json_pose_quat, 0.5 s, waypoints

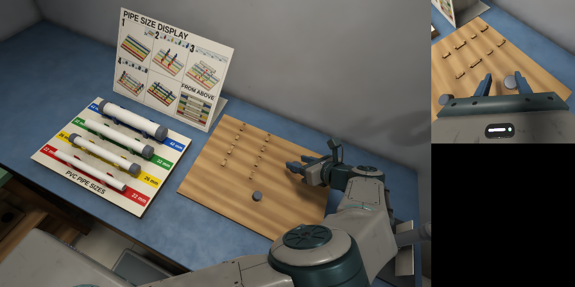R 667 -293 871, 43 56 -71, 79 -62 -1, 51. Base. Camera 209 -159 1493, 53 17 -83, 43 -90 9
{"arm": {"position": [0.667, -0.293, 0.871], "rotation": [0.172, -0.833, -0.402, -0.340], "gripper": 0.051}, "base": [0.000, 0.000, 0.000]}

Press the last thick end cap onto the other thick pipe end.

{"arm": {"position": [0.677, -0.308, 0.857], "rotation": [0.161, -0.835, -0.396, -0.347]}, "base": [0.000, 0.000, -0.001]}
